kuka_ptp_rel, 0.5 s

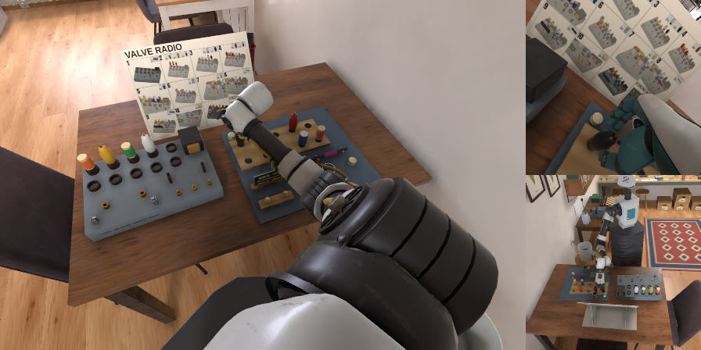R joints 17 33 84 18 -66 24, 519 -493 88, 0 0 -100, 90 -43 0, 37, tips 15 20 124, 24 72 126, 6 73 125, -10 40 66, -22 39 59. Torso joints 356. Base. Head -49 53. Camera 55 -61 698, 37 -45 -81, -75 -66 2

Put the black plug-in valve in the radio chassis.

PTP_REL {A1 0.06, A2 -0.03, A3 -0.22, A4 0.00, A5 0.15, A6 -0.09}
GRIP(26.1)
SET_thumb({thumb_x 0.0, thumb_y 4.4, thumb_z 0.0})
SET_index({index_x 0.0, index_y -7.4, index_z 0.1})
SET_middle({middle_x 0.1, middle_y -6.8, middle_z 0.0})
